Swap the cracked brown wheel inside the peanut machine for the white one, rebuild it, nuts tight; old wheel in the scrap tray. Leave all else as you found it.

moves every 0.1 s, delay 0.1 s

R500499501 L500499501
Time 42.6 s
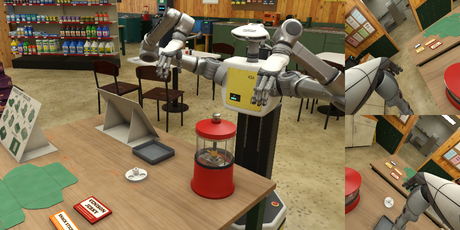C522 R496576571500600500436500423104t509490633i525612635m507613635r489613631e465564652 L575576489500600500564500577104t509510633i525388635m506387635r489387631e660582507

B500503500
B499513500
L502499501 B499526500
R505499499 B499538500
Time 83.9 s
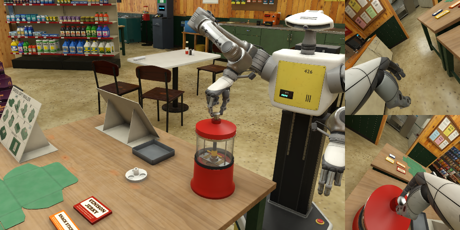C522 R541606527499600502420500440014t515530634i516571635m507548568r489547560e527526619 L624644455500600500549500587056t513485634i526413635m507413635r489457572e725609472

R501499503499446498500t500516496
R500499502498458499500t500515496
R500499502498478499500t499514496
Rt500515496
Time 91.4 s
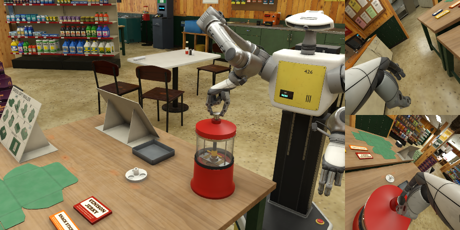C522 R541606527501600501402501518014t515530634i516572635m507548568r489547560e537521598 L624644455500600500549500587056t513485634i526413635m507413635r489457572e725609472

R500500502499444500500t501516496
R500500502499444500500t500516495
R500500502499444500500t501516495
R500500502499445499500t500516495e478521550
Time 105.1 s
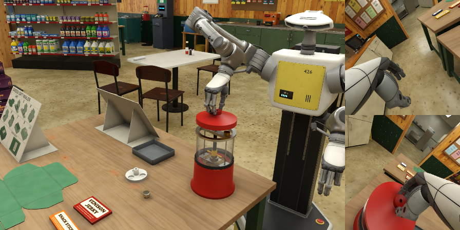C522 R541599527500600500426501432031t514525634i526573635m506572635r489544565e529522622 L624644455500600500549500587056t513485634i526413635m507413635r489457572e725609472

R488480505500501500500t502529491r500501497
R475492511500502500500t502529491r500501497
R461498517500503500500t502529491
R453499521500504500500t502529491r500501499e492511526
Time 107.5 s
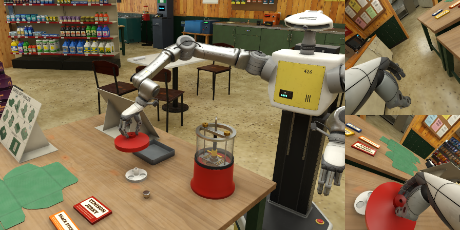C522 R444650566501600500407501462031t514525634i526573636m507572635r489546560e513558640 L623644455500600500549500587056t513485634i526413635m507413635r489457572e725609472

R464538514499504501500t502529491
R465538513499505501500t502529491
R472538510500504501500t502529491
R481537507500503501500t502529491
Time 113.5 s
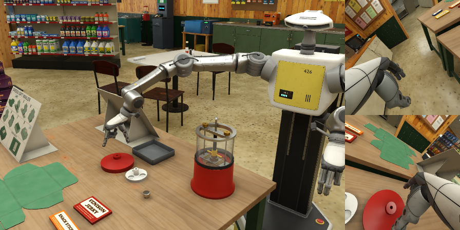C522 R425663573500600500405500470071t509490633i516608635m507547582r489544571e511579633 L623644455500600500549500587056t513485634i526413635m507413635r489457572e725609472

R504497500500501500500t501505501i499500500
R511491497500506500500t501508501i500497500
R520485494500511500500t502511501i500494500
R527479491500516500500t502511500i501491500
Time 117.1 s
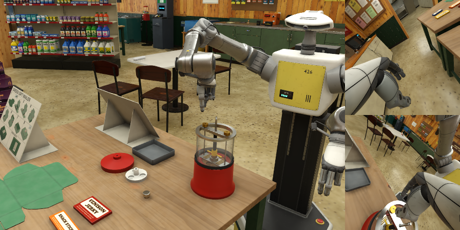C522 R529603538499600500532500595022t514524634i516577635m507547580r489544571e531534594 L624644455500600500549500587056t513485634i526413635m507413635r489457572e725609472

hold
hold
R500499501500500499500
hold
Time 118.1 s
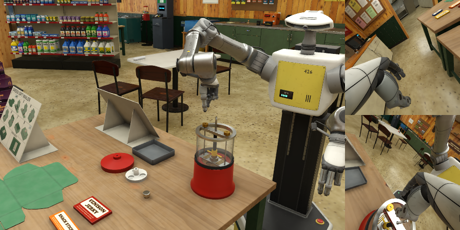C522 R531603538500600500535500593022t514524634i516577635m507547580r489544571e531534594 L624644455500600500549500587056t513485634i526413635m507413635r489457572e725609472

hold
hold
R500499501500521500500
R500500501499542500500
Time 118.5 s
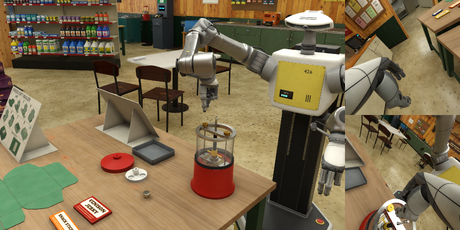C522 R531603538500600500544500590022t514524634i516577635m507547580r489544571e530535594 L624644455500600500549500587056t513485634i526413635m507413635r489457572e725609472

R499500502499552500500
R499500503499553500500e486504528
R500499503499553499500
R500499502499553499500
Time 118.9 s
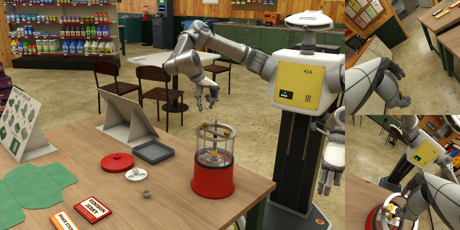C522 R531603538499600500589501545022t514524634i516577635m507547580r489544571e526537602 L623644455500600500549500587056t513485634i526413635m507413635r489457572e725609472

R500499502499553499500e490496543
R500499502499554499500
R500499502499553500500e494498549
R500499501499553500500
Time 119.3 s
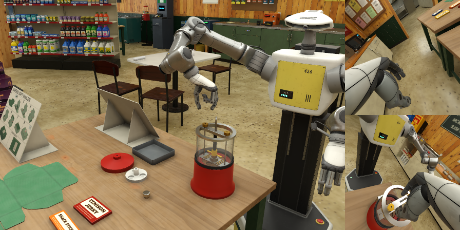C522 R531603538499600502593501463022t514524634i516577635m507547580r489544571e521534625 L624644455500600500549500587056t513485634i526413635m507413635r489457572e725609472

R500499501498553500500e500497546
R501500501498550500500e501498540
R501508501498532500500e497507524
R501517501498513500500
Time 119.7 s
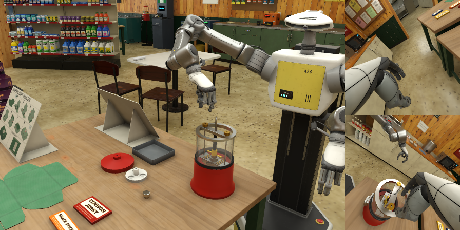C522 R531605538500600501553501415022t514524634i516577635m507547580r489544571e521533640 L624643455500600500549500587056t513485634i526413635m507413635r489457572e724609472

R500526500
R500529500
R501528501
R501524502
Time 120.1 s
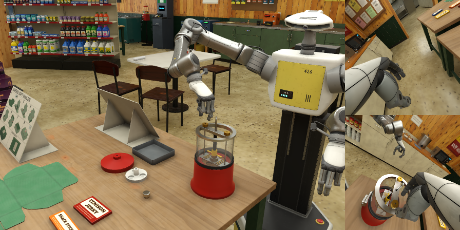C522 R530616538500600501551501414022t514524634i516577635m507547580r489544571e519538639 L623644455500600500549500587056t513485634i526413635m507413635r489457572e724609472

R501518502
R501512501
R501506501
hold
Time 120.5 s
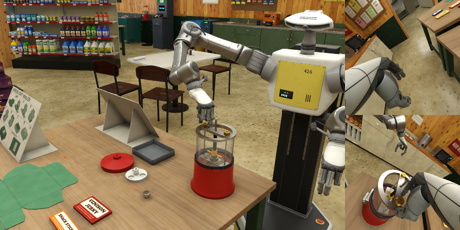C522 R531622538500600500551500414022t514524634i516577635m507547580r489544571e518541638 L624644455500600500549500587056t513485634i526413635m507413635r489457572e724609472

hold
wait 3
R501499500
hold
R501499500
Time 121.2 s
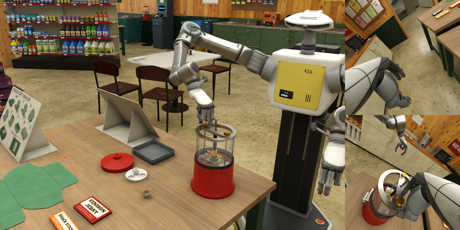C522 R531622538500600500551500414022t514524634i516577635m507547580r489544571e518541638 L624644455500600500549500587056t513485634i526413635m507413635r489457572e724609472

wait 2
Rt501503500i500498500
Rt501506500i500494500
Rt501509500i500491500
Rt500501500i500499500
Rt501506499i501494499m500500499r500500499
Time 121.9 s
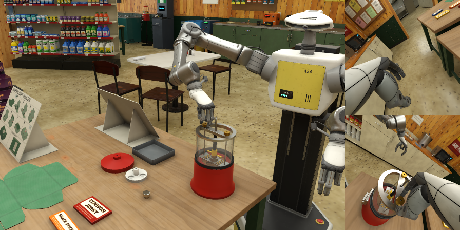C522 R531622538500600500551500414012t515531634i516571635m507547580r489544571e518541638 L624644455500600500549500587056t513485634i526413635m507413635r489457572e724609472

Rt501511497i502489497m500500496r500500497
Rt501517496i502484496
Rt501514496m500500497r500500497
R501499501500488500500t501514496i502485496m500500497r500500497
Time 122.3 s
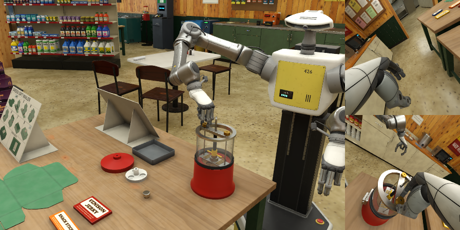C522 R531622538500600500551500414009t516533633i517569635m507547576r489544568e518541638 L624644455500600500549500587056t513485634i526413635m507413635r489457572e724609472

R501499501500468500500t501515496i502485495m500500497r500500497
R500500501500451500500t501514496m500500497r500500497
R500500501501445500500t501514496m500500497r500501497
R501499501501445500500t500513496m500500497r500501497e501513447
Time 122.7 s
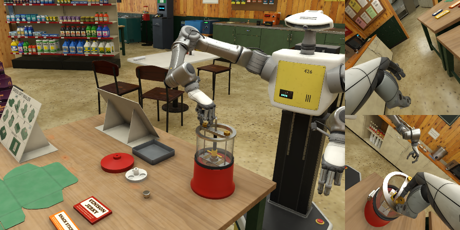C522 R530622538500600499585500448008t516534633i517570635m507547573r489544565e515548627 L624644455500600500549500587056t513485634i526413635m507413635r489457572e724609472

R501499501501445500500t500513496m500500497r500501497
R501499502501445500500t500513496m500500497
R501499502501445501500t500513496m500501498r500501498e513503446
R500499502501445501500t500514496m500501498
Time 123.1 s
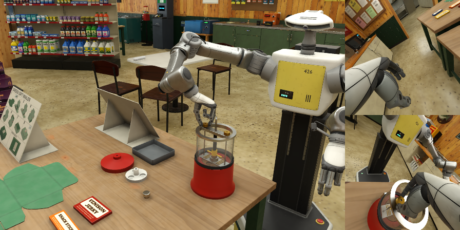C522 R531622538501600499597500523008t516534633i516570635m507547569r489545561e518551608 L624644455500600500549500587056t513485634i526413635m507413635r489457572e725609472

R500499502501445501500t500514496m500501499
R500499502501445501500t500514496r500501499
R500499502501445502500t500514496
R499499502501445502500t500514496e519481475
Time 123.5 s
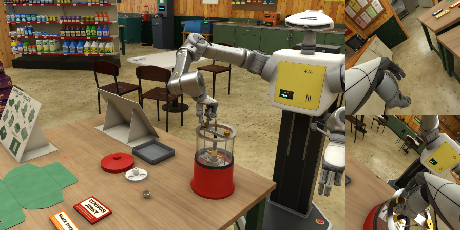C522 R531622538501600499552500585009t516533634i516569635m507548568r489546560e524549594 L624644455500600500549500587056t513485634i526413635m507413635r489457572e725609472

R499499502501445501500t500515496e520474481
R499499502501445501500t500515496
R498499502500445501500t500515496
R498499502500445501500t500515495e506480506
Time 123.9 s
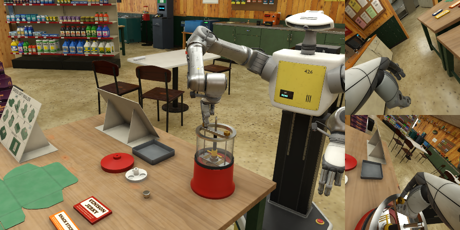C522 R531622538500600500476500597010t516533634i516569635m507548568r489547560e529539591 L624644455500600500549500587056t513485634i526413635m507413635r489457572e724609472

R498499501500446500500t500516495
R498499501500445500500t500517495i502487496
R499499501500445500500t500517495
R499499501500446501500t500516495
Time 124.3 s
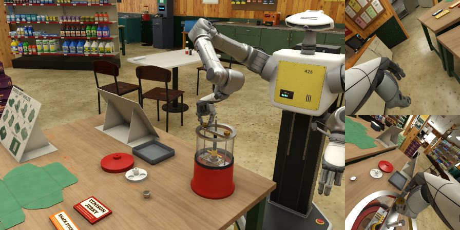C522 R531622538501600500414500552010t515532634i517568634m507548568r489547560e529532599 L624644455500600500549500587056t513485634i526413635m507413635r489457572e724609472

R499499500499446500500t500516495
R499499501499445500500t500517495
R499499501499445499500t500518495
R500499501499445499500t500517495
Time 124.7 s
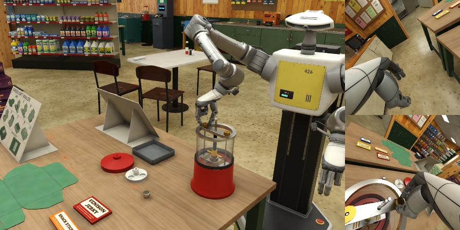C522 R531622538500600501403500476010t515531634i517567634m507548568r489547560e524531617 L624644455500600500549500587056t513485634i526413635m507413635r489457572e724609472

R500499501499445499500t500517495e488511554
R500499501499448499500t500518495
R500499501499453498500t500517495
R500500501498458498500t500517495
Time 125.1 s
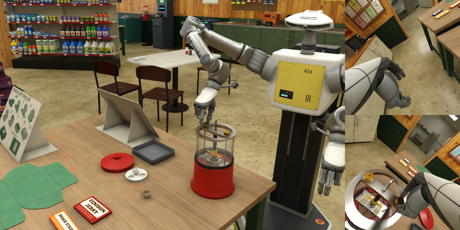C522 R531622538499600502446501416010t516532634i517568635m507548568r489547560e520536636 L624644455500600500549500587056t513485634i526413635m507413635r489457572e724609472

R499499501497473498500t500516495
R499499501498489498500t500516495
R500499500t500516495
R500499500t500516495
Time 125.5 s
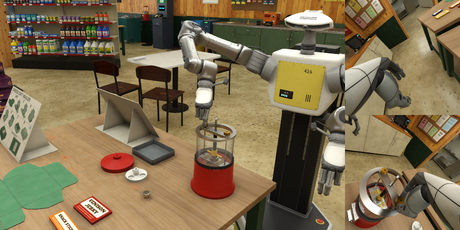C522 R531622538499600501476501403009t516533634i516568635m507548568r489547560e519540641 L624644455500600500549500587056t513485634i526413635m507413635r489457572e724609472

Rt500513496i502489497
R500499500499503499500t500505499i501496499
R500499500499506499500t500499500i500501500
R501500501500520499500
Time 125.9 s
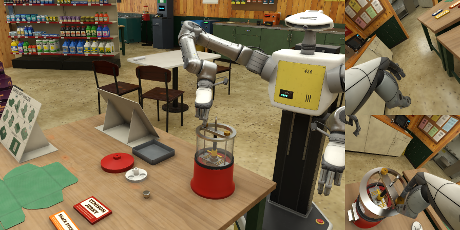C522 R531622538499600500474500403010t516532634i517569635m507548568r489547560e519539641 L624644455500600500549500587056t513485634i526413635m507413635r489457572e724609472

R500500501500535499500
R500498500500546500500t500499500i500501500
R501497499500552501500t500497500i500502500
R502498499500555501500t500497500
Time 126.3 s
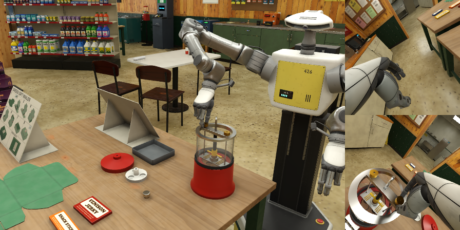C522 R530622538501600500431501428014t515530634i517570635m507548568r489547560e521534629 L624644455500600500549500587056t513485634i526413635m507413635r489457572e724609472

R502499500500556501500e513492440
R501500500500556501500
R501499501501556501500
R501500501501557500500
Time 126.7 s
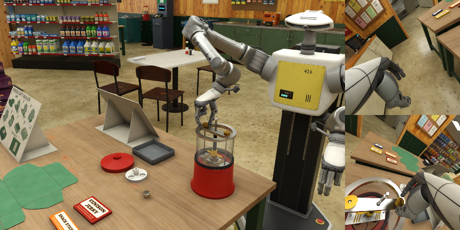C522 R530622538501600499400501497017t515527634i517572635m507548568r489547560e525533608 L624644455500600500549500587056t513485634i526413635m507413635r489457572e724609472

R501500501501556500500t500501500e511511456
R501500502501556500500
R501500502501555500500m500500501r500499501
R501500502500555500500
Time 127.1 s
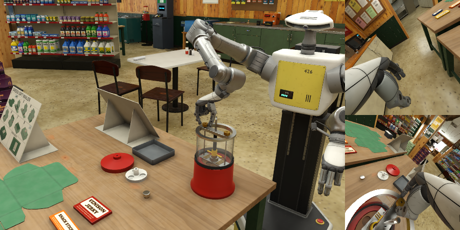C522 R530621538500600499427500569017t515528634i517572635m507548568r489547560e528538594 L624644455500600500549500587056t513485634i526413635m507413635r489457572e724609472

R501501502500556499500t500499500i500501500m500499506r500498505
R501500502500556499500i500502500m500498508r500497507
R501500501500556499500m500499508r500498508
R501500501500555499500t500499500m500500505r500499506
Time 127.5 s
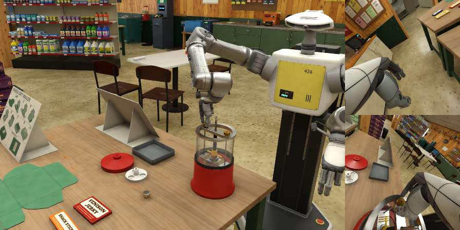C522 R530622538499600500496500600017t515527634i517574635m507547575r489544566e526546591 L624644455500600500549500587056t513485634i526413635m507413635r489457572e725609472

R501500502499556499500i500501500r500500504
R501500502499556500500m499500502
R500500502499555499500m499500502e486511525
R500500501499555499500
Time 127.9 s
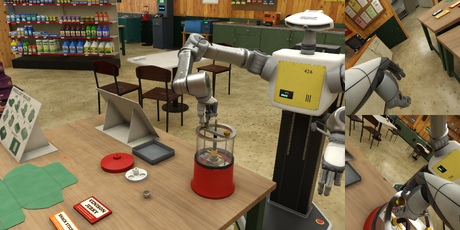C522 R531622538498600500568501574018t515526634i517575635m507547579r489543571e521552599 L624644455500600500549500587056t513485634i526413635m507413635r489457572e725609472

R501499501499556499500
R501499501499556499500
R500499501498556499500e489498548
R500499501498556499500
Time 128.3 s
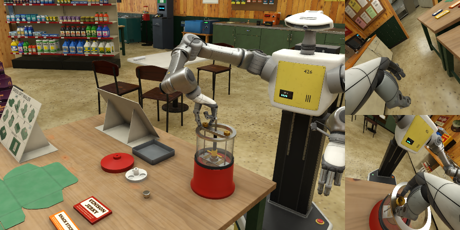C522 R531622538498600501599502515019t515526634i517576635m506547580r489543571e517552611 L624644455500600500549500587056t513485634i526413635m507413635r489457572e725609472

R501498501498556499500
R501498501498557499500e501486547
R500498501498556499500
R501497500498545499500
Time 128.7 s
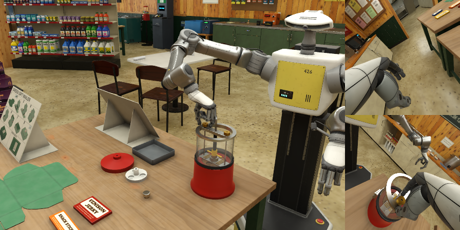C522 R530622538499600502574502433019t515526634i517576635m506547580r489543571e516545635 L624644455500600500549500587056t513485634i526413635m507413635r489457572e725609472

R501497500498523499500
hold
R500500500
hold
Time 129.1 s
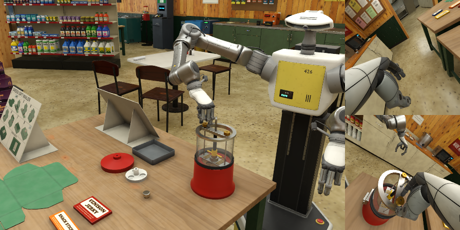C522 R531622538500600501551501414019t515526634i517576635m506547580r489543571e517543639 L624644455500600500549500587056t513485634i526413635m507413635r489457572e724609472

R501499501499501500500
hold
hold
R501499501
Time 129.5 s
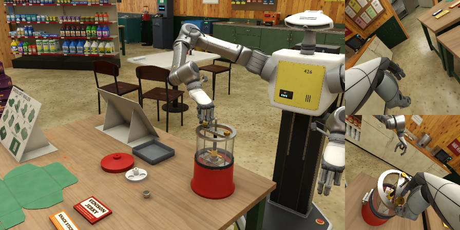C522 R531622538500600500550500414019t515526634i517576635m506547580r489543571e517543639 L624644455500600500549500587056t513485634i526413635m507413635r489457572e724609472

Rt500503500i499498500
Rt501504500i500495500
Rt501504500i500491500
Rt501504500i500496500
Ri500501500
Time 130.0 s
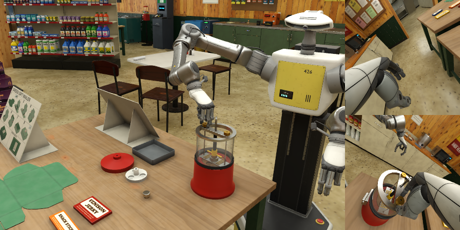C522 R531622538500600500550500414013t515530634i517572635m506547580r489543571e517543639 L624644455500600500549500587056t513485634i526413635m507413635r489457572e724609472

Rt501503500
Rt500501500i500497500
Rt500507498i500490498m500500498r500500499
Rt500508498i501489498m500500496r500500497
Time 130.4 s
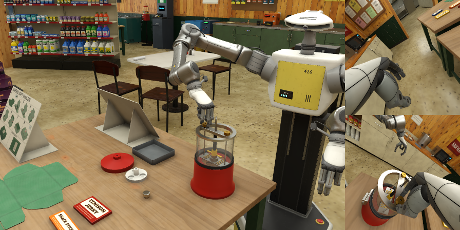C522 R531622538500600500550500414010t516532634i516571636m506547579r489543571e517543639 L624644455500600500549500587056t513485634i526413635m507413635r489457572e724609472

Rt500506498i501492498
R501499501500488500500t500507498i501492498m500500497r500500497
R502499501501467500500t500507498m500500497r500500497
R502499501501451500500t500508498i501491497m500500497r500500497
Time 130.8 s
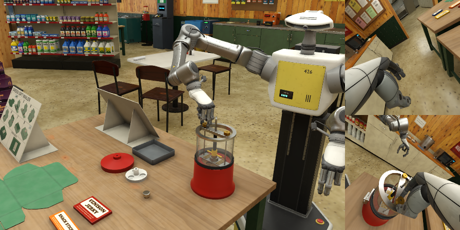C522 R531622538500600500567500425009t516533634i516570635m507547575r489543567e516546636 L624644455500600500549500587056t513485634i526413635m507413635r489457572e725609472

R502499500500445500500t500509498i502489497m500500497r500500497
R502499501500445500500t500511497i502488496m500500497r500501497e501512448
R501499501501445500500t500513496i502486496m500500497r500501497
R501498501501445501500t501515496i503485496m500500497
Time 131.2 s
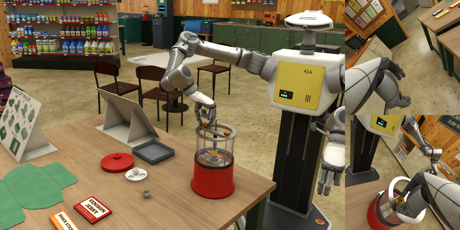C522 R531622538500600499600500494009t516533634i516569635m507547571r489544563e516552618 L623644455500600500549500587056t513485634i526413635m507413635r489457572e724609472

R501499501501445501500t501516495i503484495m500501497r500501498
R501499502501444501500t501516495
R501499502502444501500t501516495r500501499e517497455
R500498502501445501500t501516495m500501499r500502499
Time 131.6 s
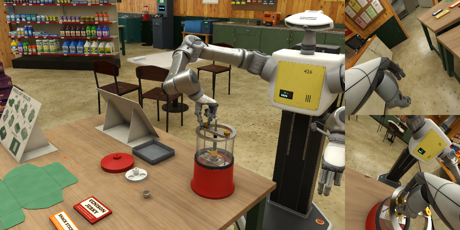C522 R531622538501600499575500566009t516533634i517568635m507548568r489545561e520553600 L624644455500600500549500587056t513485634i526413635m507413635r489457572e725609472

R500498501501445502500t501516495
R500499501501445502500t501516495e520479474
R500498502501444502500t501516495
R499498502500445502500t501516495e515476490
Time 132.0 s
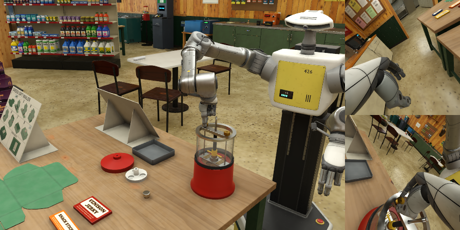C522 R531622538501600499516500599010t516533634i517568635m507549567r489547560e525548592 L624644455500600500549500587056t513485634i526413635m507413635r489457572e725609472

R499498501500445501500t501516495
R499498501500445501500t501516495
R499498501500445501500t501516495
R499498501500445501500t501516495e499482518
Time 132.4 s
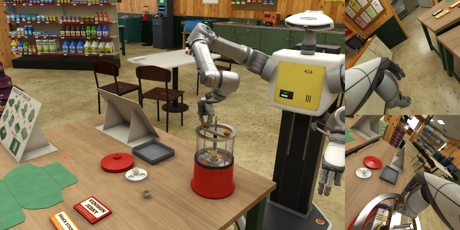C522 R531622538501600500433501575010t516533634i517568635m507549567r489547560e529537594 L624644455500600500549500587056t513485634i526413635m507413635r489457572e725609472

R499498501500445501500t501516495
R500498501500445500500t501517495
R500499501499446500500t501517495
R499499501499446500500t501516495
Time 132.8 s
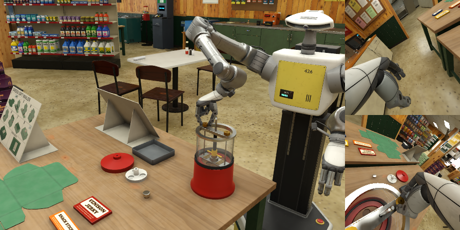C522 R531622538500600501400500506010t516533634i517568635m507549567r489547560e526532607 L624644455500600500549500587056t513485634i526413635m507413635r489457572e724609472

R500498501499445500500t501516495
R500498501500445500500t501516495
R500499501500445499500t501517495
R501499501499448499500t501517495
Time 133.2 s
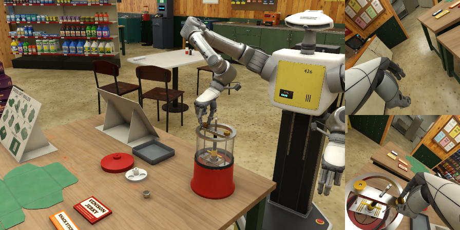C522 R531622538499600502426501433010t516533634i517568635m507549567r489547560e521535628 L624644455500600500549500587056t513485634i526413635m507413635r489457572e724609472

R501499501499452498500t501517495
R501499501499458498500t501517495
R500499500498474499500t501516495e497511516
R500499500498490499500t501516495
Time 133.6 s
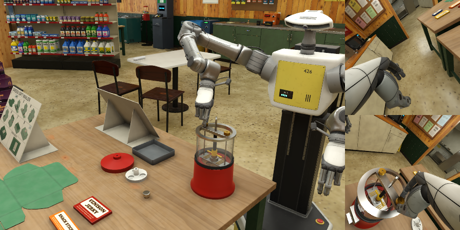C522 R531622538499600501474500403010t516533634i517568635m507549567r489547560e518540641 L623644455500600500549500587056t513485634i526413635m507413635r489457572e725609472

Rt501515495
R501499500t501516495
Rt500512497i501488497
R501499500500502499500t500504499i500496499
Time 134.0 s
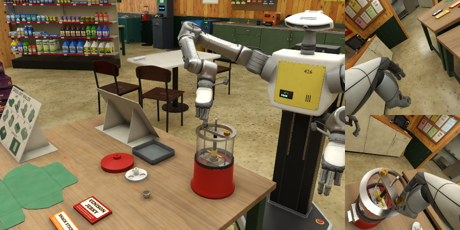C522 R531622538500600500475500403010t516533634i517568635m507549567r489547560e518541642 L624644455500600500549500587056t513485634i526413635m507413635r489457572e724609472

R501499501500507499500t500499500i500501500
R501499501501521500500
R501499501501536500500i500501500
R500499500500546501500t500499500
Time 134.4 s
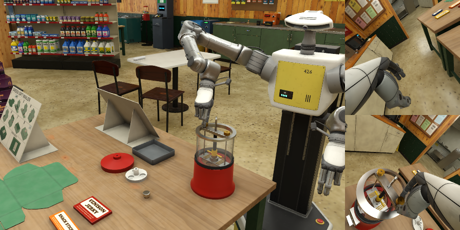C522 R531622538501600501450501414013t515531634i517571635m507549567r489547560e519538637 L624644455500600500549500587056t513485634i526413635m507413635r489457572e724609472

R500499500500552501500t499497500i500502500e508485451
R500498500500555501500i500503500
R500498500501555502500
R501499501501555502500t500499500i500501500m500500501r500499501e514497441
